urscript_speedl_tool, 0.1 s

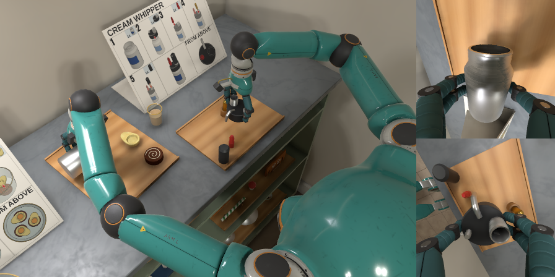R 87 847 799, -1 100 0, -46 0 89, 65, tips 0 -45 145, 12 38 146, -12 37 146. L -373 880 645, -31 95 4, 71 25 -65, 66, tips 0 45 146, 12 -38 147, -12 -38 147. Base. Camera 963, 0 78 63, 100 1 0

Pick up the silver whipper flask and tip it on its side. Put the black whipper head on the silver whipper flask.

speedl(in_tool([0.000, 0.000, 0.000, 0.00, 0.00, 0.00]), a=5) # right
rq_move(154) # right
set_thumb([0.000, 0.000, 0.000]) # right
set_index([0.000, 0.000, 0.000]) # right
set_middle([0.000, 0.000, 0.000]) # right
speedl(in_tool([0.063, 0.104, -0.095, 0.04, 0.59, -0.31]), a=5) # left
rq_move(151) # left
set_thumb([0.000, 0.000, 0.000]) # left
set_index([0.000, 0.000, 0.000]) # left
set_middle([0.000, 0.000, 0.000]) # left
set_base([0.000, 0.000, 0.00])
